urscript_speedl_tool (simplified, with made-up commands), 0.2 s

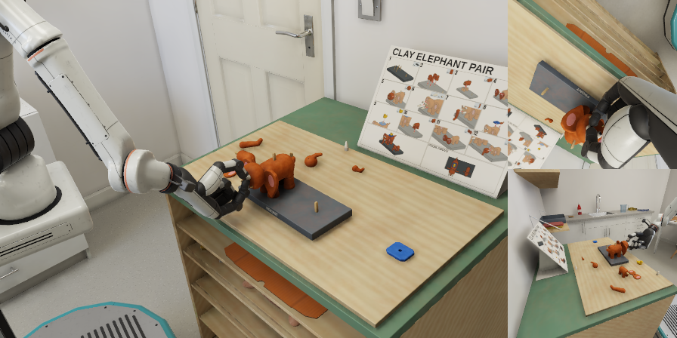R -84 612 975, 77 0 64, 0 100 1, 0, tips 24 52 155, 26 77 157, 10 63 89, -14 61 80, -31 59 72. Base. Camera 730, -6 52 85, 99 11 0

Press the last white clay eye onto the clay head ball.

speedl(in_tool([0.001, -0.001, 0.006, 0.00, 0.00, 0.00]), a=5)
rq_move(255)
set_thumb([0.000, 0.000, 0.000])
set_index([0.000, 0.000, 0.000])
set_middle([0.000, 0.000, 0.000])
set_ring([0.000, 0.000, 0.000])
set_little([0.000, 0.000, 0.000])
set_base([0.000, 0.000, 0.00])
